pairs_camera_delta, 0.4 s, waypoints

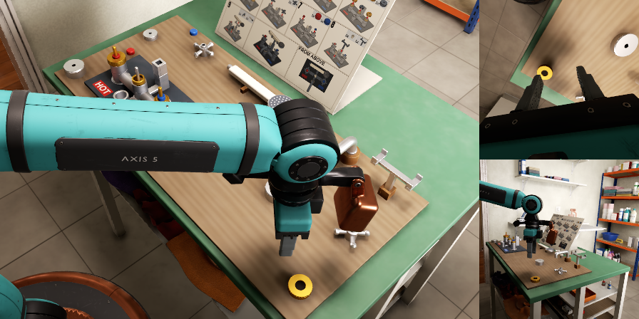R 72 116 763, -1 62 78, -1 -78 62, 57. Camera 790, 1 -63 -78

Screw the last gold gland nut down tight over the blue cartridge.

position x=+35 y=+76 z=+18 rotation rx=-0.5 ry=-0.7 rz=-1.5
